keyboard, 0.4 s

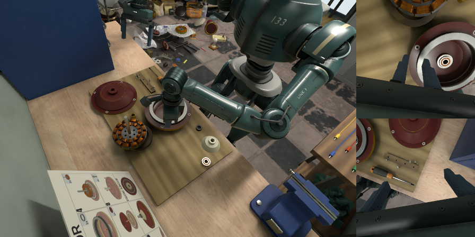R -144 476 737, -12 94 -33, -94 0 35, 110. L 5 579 390, -7 100 1, -6 -2 100, 28. Base. Camera 667, 6 82 57, 100 -8 0

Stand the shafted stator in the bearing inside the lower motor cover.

L> a61 r65 s15 k2 q4 j8 z12
